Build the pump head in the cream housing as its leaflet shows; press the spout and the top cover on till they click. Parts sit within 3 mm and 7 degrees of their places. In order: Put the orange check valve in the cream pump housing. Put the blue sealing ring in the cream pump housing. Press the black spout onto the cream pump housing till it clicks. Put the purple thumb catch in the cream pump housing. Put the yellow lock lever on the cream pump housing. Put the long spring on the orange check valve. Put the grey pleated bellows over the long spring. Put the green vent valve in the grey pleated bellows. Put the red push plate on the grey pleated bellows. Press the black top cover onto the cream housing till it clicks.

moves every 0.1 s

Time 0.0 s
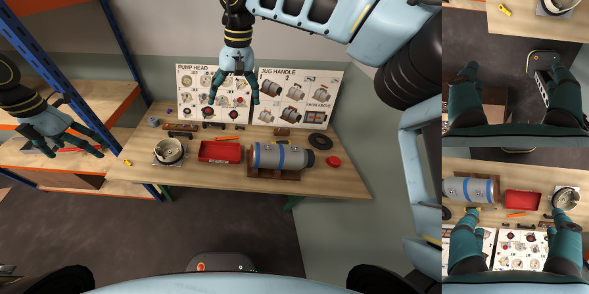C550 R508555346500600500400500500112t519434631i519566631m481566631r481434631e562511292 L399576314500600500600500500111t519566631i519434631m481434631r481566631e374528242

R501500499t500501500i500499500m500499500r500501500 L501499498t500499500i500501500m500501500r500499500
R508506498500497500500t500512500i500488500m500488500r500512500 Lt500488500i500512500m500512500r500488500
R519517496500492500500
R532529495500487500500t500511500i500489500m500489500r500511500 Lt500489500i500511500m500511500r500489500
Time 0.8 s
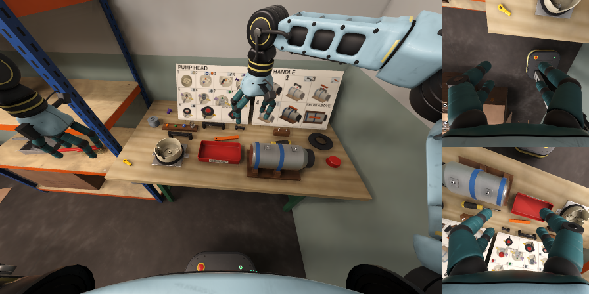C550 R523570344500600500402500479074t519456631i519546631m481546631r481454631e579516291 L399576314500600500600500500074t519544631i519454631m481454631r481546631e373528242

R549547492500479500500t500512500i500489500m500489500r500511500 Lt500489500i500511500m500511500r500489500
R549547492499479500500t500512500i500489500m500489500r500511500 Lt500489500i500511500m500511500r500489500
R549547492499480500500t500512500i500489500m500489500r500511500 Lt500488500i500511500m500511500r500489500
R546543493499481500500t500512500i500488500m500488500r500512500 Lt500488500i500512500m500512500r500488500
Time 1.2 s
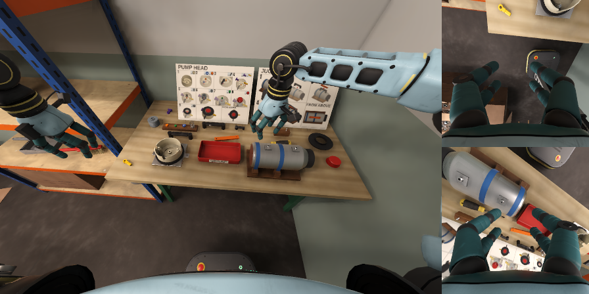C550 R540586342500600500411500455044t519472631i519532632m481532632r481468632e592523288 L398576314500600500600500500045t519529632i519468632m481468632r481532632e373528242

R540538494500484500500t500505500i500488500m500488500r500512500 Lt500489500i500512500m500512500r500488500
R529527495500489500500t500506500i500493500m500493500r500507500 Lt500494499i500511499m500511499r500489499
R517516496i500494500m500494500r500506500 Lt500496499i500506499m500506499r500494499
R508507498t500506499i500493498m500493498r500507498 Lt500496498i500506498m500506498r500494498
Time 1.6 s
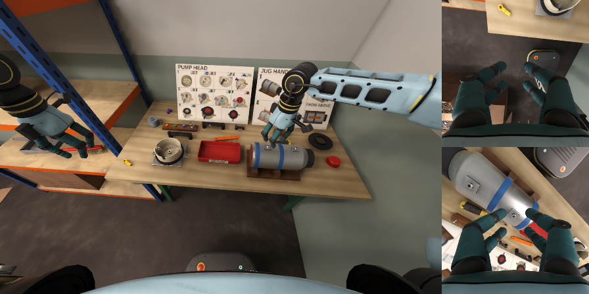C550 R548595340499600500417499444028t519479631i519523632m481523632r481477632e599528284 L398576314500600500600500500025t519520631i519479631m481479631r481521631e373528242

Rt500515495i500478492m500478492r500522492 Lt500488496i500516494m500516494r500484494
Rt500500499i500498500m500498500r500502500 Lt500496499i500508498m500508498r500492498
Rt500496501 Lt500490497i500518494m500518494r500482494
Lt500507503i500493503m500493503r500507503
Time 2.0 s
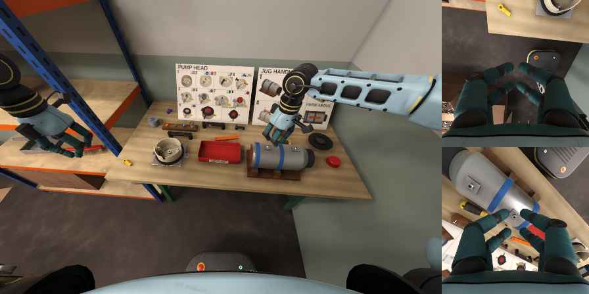C550 R549595340500600500417500444019t519482630i519517630m481517630r481483630e600528284 L398576314500600500600500500002t519511628i519492627m481492627r481508627e373528242

hold
Lm500488504r500512504
R501499498 L501499497
Li500497501
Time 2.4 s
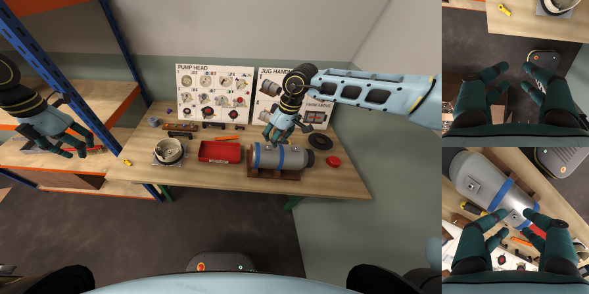C550 R549595340500600500417500444023t519480631i519519631m481519631r481481631e600528284 L398576314500600500600500500021t519519631i519482631m481481631r481519631e373528242

hold
R501499498
hold
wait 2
B503501502
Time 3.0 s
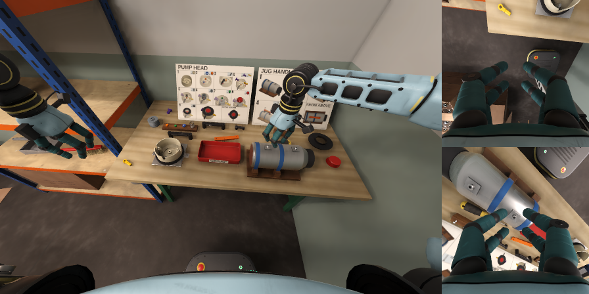C550 R549595340500600500417500444023t519480631i519519631m481519631r481481631e600528284 L399576314500600500600500500022t519519631i519481631m481481631r481519631e373528242

B509502507
B519505514
B528508522
B537510528
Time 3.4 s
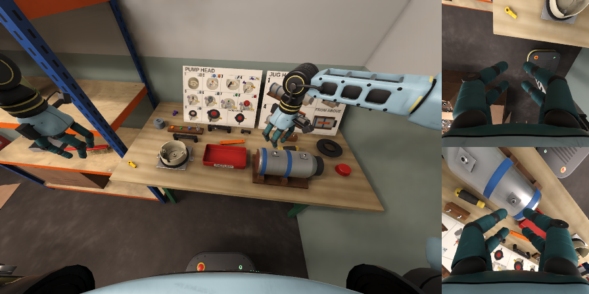C550 R549595341499600500417500444023t519480631i519519631m481519631r481481631e600528282 L398576314500600500600500500022t519519631i519481631m481481631r481519631e373528242

L498501502 B544512534
B550514538
B554515541
B556516542
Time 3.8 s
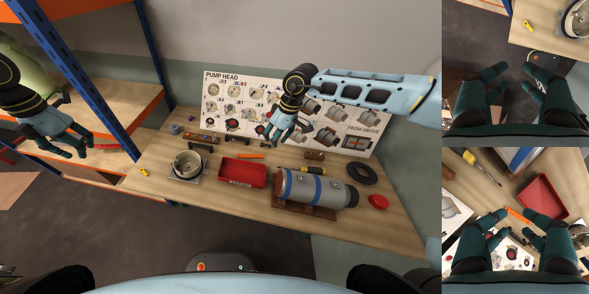C550 R549595340500600500417500444023t519480631i519519631m481519631r481481631e601528280 L398576314500600500600500500022t519519631i519481631m481481631r481519631e374528241

B556516543
B554516542
B551515540
B547513536
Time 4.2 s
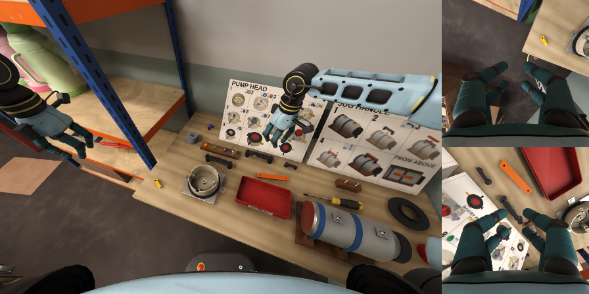C551 R549595340500600500417500444023t519480631i519519631m481519631r481481631e602528279 L398576313500600500600500500022t519519631i519481631m481481631r481519631e374529240

B540511531
B532509525
B524506518
B514503510
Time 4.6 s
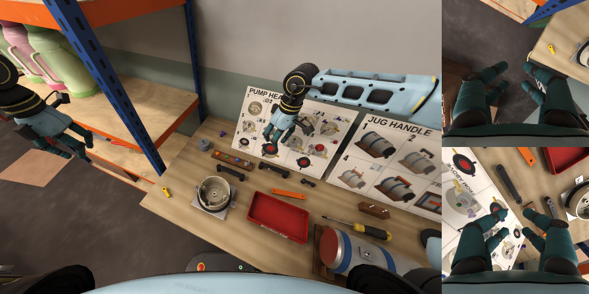C551 R549595339500600500417500444023t519480631i519519631m481519631r481481631e601528283 L399576313500600500600500500022t519519631i519481631m481481631r481519631e373529240

hold
hold
hold
hold
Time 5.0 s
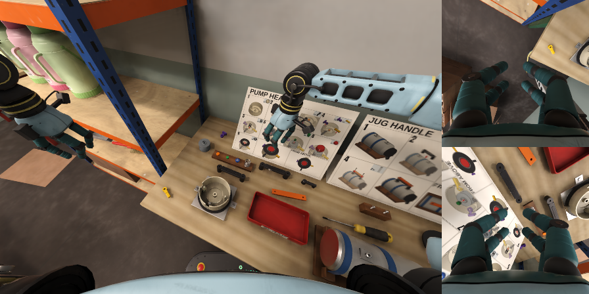C550 R549595340500600500417500444023t519480631i519519631m481519631r481481631e600528284 L398576314500600500600500500022t519519631i519481631m481481631r481519631e373529242

hold
hold
hold
hold
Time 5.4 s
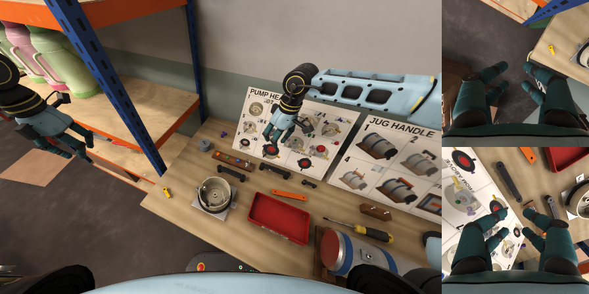C550 R549595340500600500417500444023t519480631i519519631m481519631r481481631e600528284 L398576314500600500600500500022t519519631i519481631m481481631r481519631e373528241

L498514491500506500500
L495529486499513500500
L495542482499519500500e494597500
L496547481499520500500e501600498
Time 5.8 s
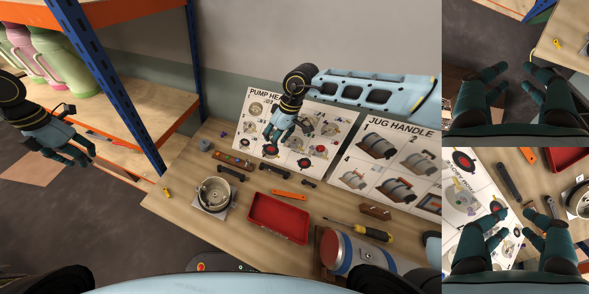C550 R549595340500600500417500444023t519480631i519519631m481519631r481481631e600528284 L397584310500600499599499486023t519520631i519481631m481481631r481519631e371542241

L500550479499521501500e506579490
L507553477498522501500e507549481
L520549478498523502500e504524483
L537540482498524501500e500502495
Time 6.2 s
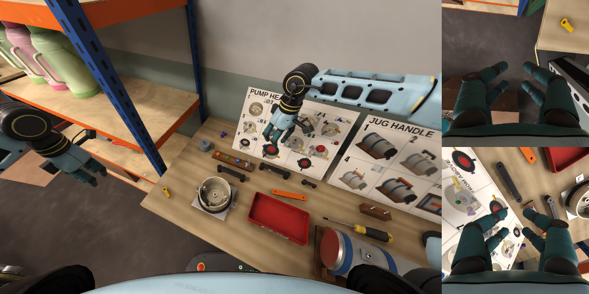C550 R549595340500600500417500444023t519480631i519519631m481519631r481481631e600528284 L400600304499600498593500463023t519520631i519481631m481481631r481519631e373564237

L546528489499524501500
L548516494499521500500e495472518
L544508497499518500500e500492523
L544503499499517500500e509521530
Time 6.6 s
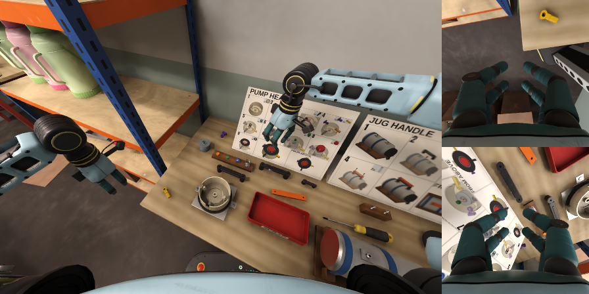C550 R549595340500600500417500444023t519480631i519519631m481519631r481481631e600528284 L414606302497600497582500443023t519520631i519481631m481481631r481519631e372558240

L551502503499519500500e518544539
L558502507499523500500
L564503511500525500500
L565505515500526501500
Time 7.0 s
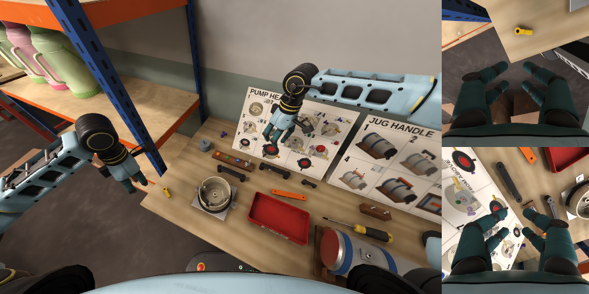C550 R549595340500600500417500444023t519480631i519519631m481519631r481481631e600528284 L432607305496600496566500425023t519520631i519481631m481481631r481519631e379573254

L564507519500526501500e542527556
L562508522500526501500e542515554
L559509525500525501500e542507551
L557510528500525501500e545505546
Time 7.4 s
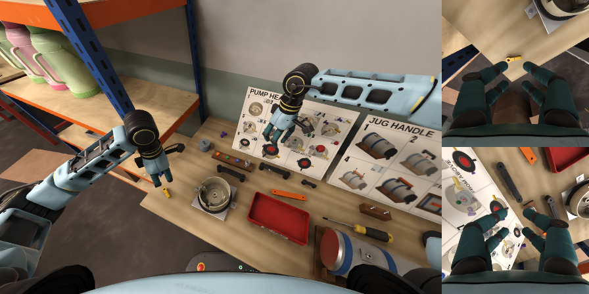C550 R549595340500600500417500444023t519480631i519519631m481519631r481481631e600528284 L451610312493600497543500410023t519520631i519481631m481481631r481519631e393580271

L555511531500525501500e547503542
L554511534500525501500e544493541
L552511537500526500500e540480541
L548510541501526500500e537468540
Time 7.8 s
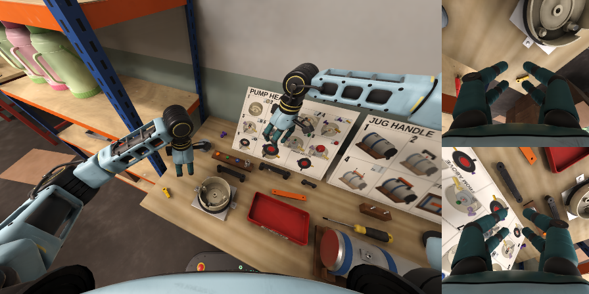C550 R549595340500600500417500444023t519480631i519519631m481519631r481481631e600528284 L466613321491600497520499402023t519520631i519481631m481481631r481519631e407579285

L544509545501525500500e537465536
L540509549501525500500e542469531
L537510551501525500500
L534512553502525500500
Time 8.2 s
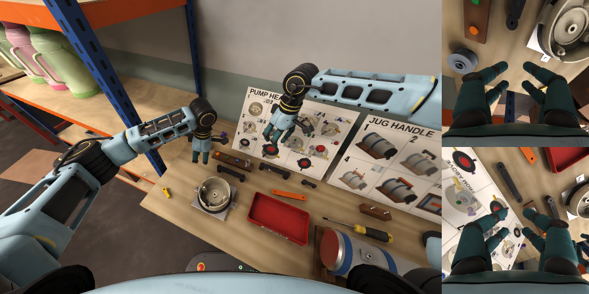C550 R549595340500600500417500444023t519480631i519519631m481519631r481481631e600528284 L481617338489599500489498401023t519520631i519481631m481481631r481519631e421569295

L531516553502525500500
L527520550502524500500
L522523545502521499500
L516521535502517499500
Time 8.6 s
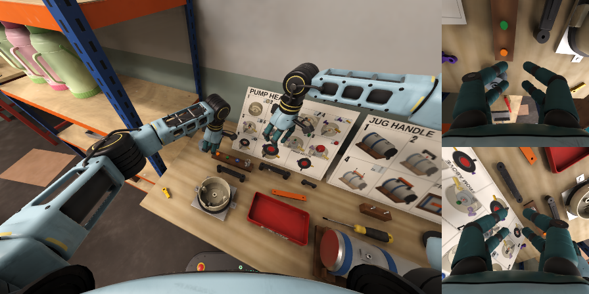C550 R549595340500600500417500444023t519480631i519519631m481519631r481481631e600528283 L490623353488599503464498407023t519520631i519481631m481481631r481519631e438566299

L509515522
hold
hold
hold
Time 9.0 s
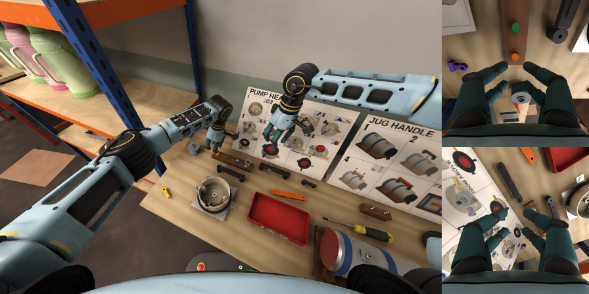C550 R549595340500600500417500444023t519480631i519519631m481519631r481481631e600528283 L491626357489599505458500409023t519520631i519481631m481481631r481519631e445565299

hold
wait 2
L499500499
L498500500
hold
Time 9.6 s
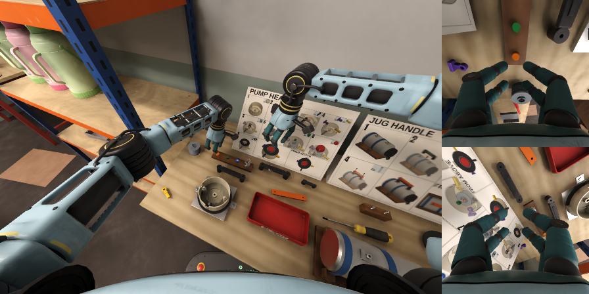C550 R549595340500600500417499444023t519480631i519519631m481519631r481481631e600528283 L491626358489599505458500409023t519520631i519481631m481481631r481519631e445565299

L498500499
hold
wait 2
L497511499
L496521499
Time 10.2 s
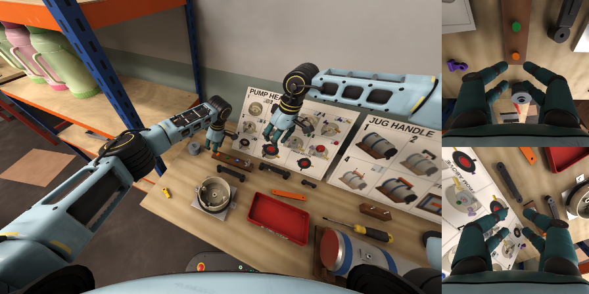C550 R549595340500600500417499444023t519480631i519519631m481519631r481481631e600528283 L491627358489599505458500409023t519520631i519481631m481481631r481519631e445566299

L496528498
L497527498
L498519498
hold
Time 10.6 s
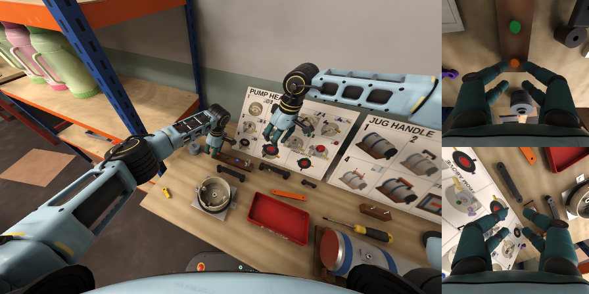C550 R549595340500600500417499444023t519480631i519519631m481519631r481481631e600528283 L490635358489599505459500409023t519520631i519481631m481481631r481519631e446569297

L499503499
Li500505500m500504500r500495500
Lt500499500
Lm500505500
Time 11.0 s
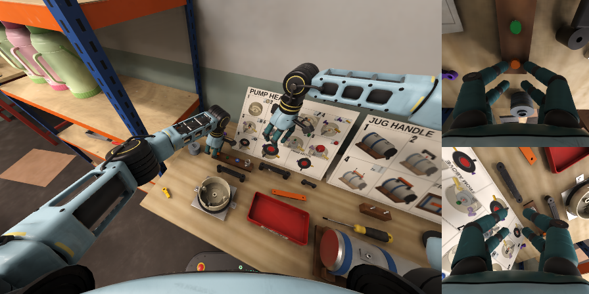C550 R549595340500600500417500444023t519480631i519519631m481519631r481481631e600528284 L490636358490599505458501409022t519520632i519482631m481483631r481517631e446569298

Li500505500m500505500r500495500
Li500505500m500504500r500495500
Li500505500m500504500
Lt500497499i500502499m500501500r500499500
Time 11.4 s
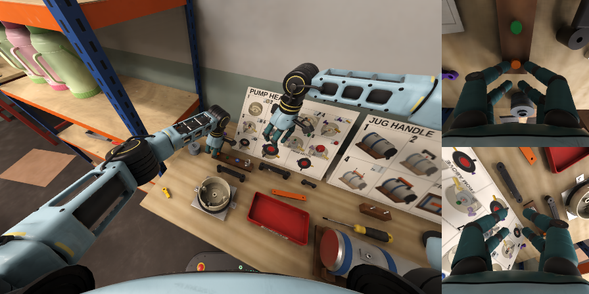C550 R549595340500600500417499444023t519480631i519519631m481519631r481481631e600528284 L490636358490599505458501409019t519521632i519485631m481488631r481511631e446569298

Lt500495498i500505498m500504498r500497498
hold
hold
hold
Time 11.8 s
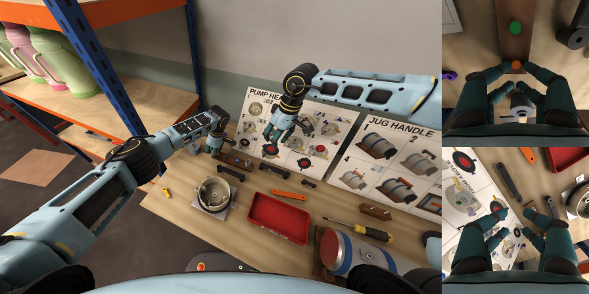C550 R549595340500600500417500444023t519480631i519519631m481519631r481481631e600528284 L490636358490599505458500409017t519520631i519486630m481491629r481509629e447569298

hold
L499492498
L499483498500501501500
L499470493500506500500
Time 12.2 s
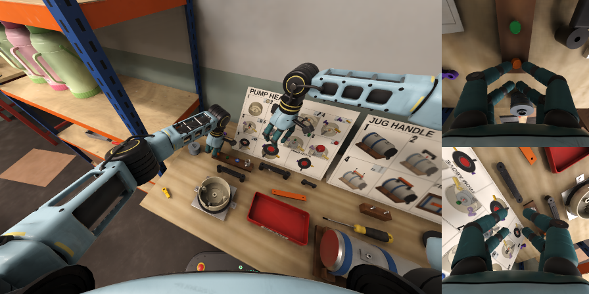C550 R549595340500600500417499444023t519480631i519519631m481519631r481481631e600528283 L490635358489599505458500409012t519517630i519488630m481491629r481509629e446569298

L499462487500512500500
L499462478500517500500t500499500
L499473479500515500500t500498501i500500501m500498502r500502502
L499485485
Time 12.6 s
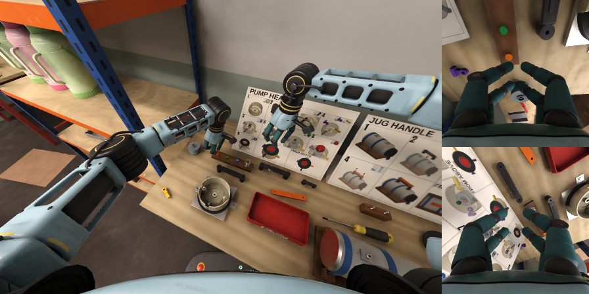C550 R549595340499600500417499444023t519480631i519519631m481519631r481481631e600528283 L491624353490599507446501416009t519515630i519489630m481491629r481509629e438567299

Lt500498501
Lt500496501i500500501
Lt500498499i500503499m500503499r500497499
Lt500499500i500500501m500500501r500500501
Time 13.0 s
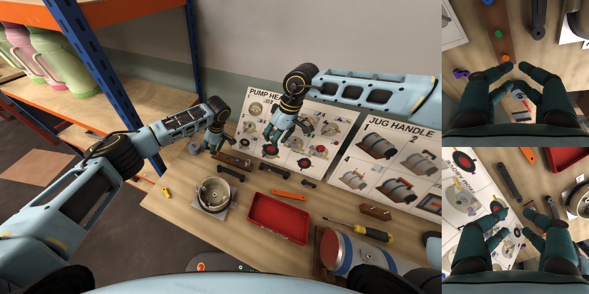C550 R549595340500600500417499444023t519480631i519519631m481519631r481481631e600528283 L491622352490599507443500418005t519512631i519490630m481490631r481510631e436567299

L499500500500499500500t500499500m500499500r500501500
L499502506500497500500t500502501i500496501m500496501r500504501
L499506511500494500500t500505500i500493500m500493500r500507500
L499509515500492500500t500508500i500492500m500492500r500508500
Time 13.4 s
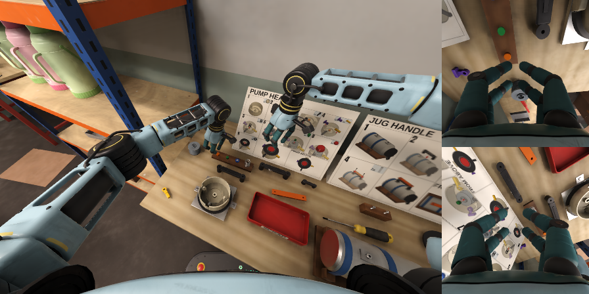C550 R549595340500600500417500444023t519480631i519519631m481519631r481481631e600528283 L491624354490599506446500416012t519515631i519486631m481486631r481514631e438566299

L499512514500491500500i500493500m500493500r500507500
L499515510501491500500i500496500
L499518506501492500500
L499520502501492500500
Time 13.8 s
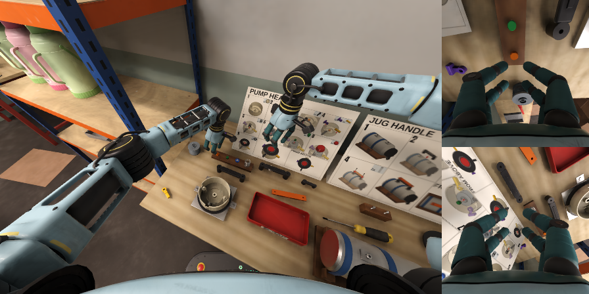C550 R549595340500600500417500444023t519480631i519519631m481519631r481481631e600528283 L490629357489599505454500411022t519520631i519481631m481480631r481519631e443567298

L499521500500494500500
L499521499
L499518498
L499512498
